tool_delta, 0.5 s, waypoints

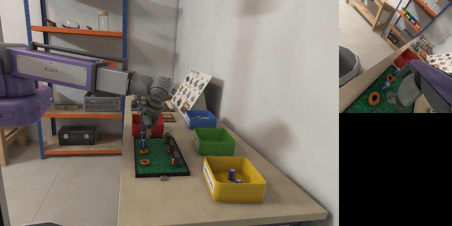R -72 337 829, 1 100 -1, -35 1 94, 16, tips 15 23 122, 15 72 123, 6 36 87, -9 31 78, -18 32 70. Base. Camera 417, 2 28 96, 100 -6 0

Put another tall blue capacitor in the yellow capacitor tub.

R507509538499501492501t500499500i500500500m500500500r500499500l500500501 B500500500
